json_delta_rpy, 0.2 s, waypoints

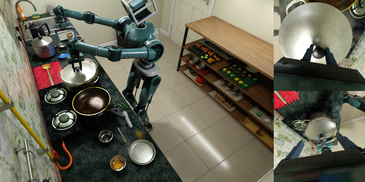R 552 -188 1274, 5 55 -84, -100 10 1, 110. L 571 9 1132, 9 5 -99, 100 1 9, 39. Base. Camera 705 1129 1992, -34 -60 -72, -87 49 0

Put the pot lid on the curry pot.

{"right": {"position": {"x": -0.1, "y": 0.1, "z": 0.1}}, "left": {"position": {"x": -0.5, "y": -2.1, "z": -0.9}, "rotation": {"roll": -0.1, "pitch": -0.1, "yaw": 0.0}, "grip": 0.00}, "base": {"forward": 0.0, "left": -0.1, "turn_left": 0.0}}
